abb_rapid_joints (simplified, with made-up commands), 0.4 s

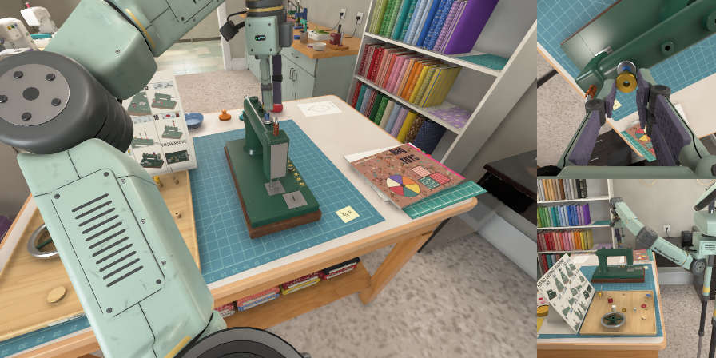R joints -28 123 71 77 57 111 -121, 685 -167 280, -3 -6 -100, 86 -50 0, 24. Torso joints 617. Base. Head -17 43. Camera 235 -24 482, 70 -22 -68, -30 -96 0
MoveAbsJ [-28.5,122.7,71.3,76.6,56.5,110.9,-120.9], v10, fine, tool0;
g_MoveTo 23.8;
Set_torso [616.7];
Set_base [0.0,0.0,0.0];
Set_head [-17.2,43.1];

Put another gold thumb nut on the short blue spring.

MoveAbsJ [-28.9,122.4,71.3,77.3,56.6,110.5,-121.0], v10, fine, tool0;
g_MoveTo 20.5;
Set_base [0.1,-0.1,0.0];
